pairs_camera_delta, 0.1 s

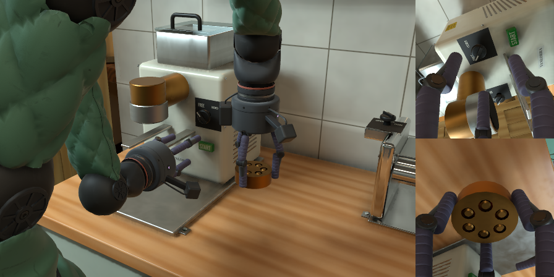R 84 63 794, 1 92 38, -53 33 -78, 66. L -49 17 890, 48 -28 83, 9 96 26, 57. Camera 538, -1 -92 -38

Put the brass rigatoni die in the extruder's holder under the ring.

R: position x=-38 y=-19 z=+43 grip=-9 | L: position x=-16 y=+18 z=-30 rotation rx=+6.5 ry=+1.6 rz=+5.1
